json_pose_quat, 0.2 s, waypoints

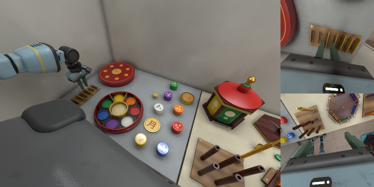R 389 -290 282, 1 1 -100, 0 -100 -1, 110. L 402 626 68, 0 -1 -100, -100 -7 0, 20. Base. Head 34 46. Camera 168 45 540, 57 39 -72, 56 -83 0
{"right": {"position": [0.389, -0.290, 0.282], "rotation": [0.003, -1.000, 0.000, -0.004], "gripper": 0.110}, "left": {"position": [0.402, 0.626, 0.068], "rotation": [0.002, 0.732, -0.681, 0.003], "gripper": 0.020}, "base": [0.000, 0.000, 0.000], "head": [0.597, 0.804]}

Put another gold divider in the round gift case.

{"left": {"position": [0.402, 0.628, 0.062], "rotation": [0.001, 0.732, -0.682, 0.001]}, "head": [0.595, 0.803]}
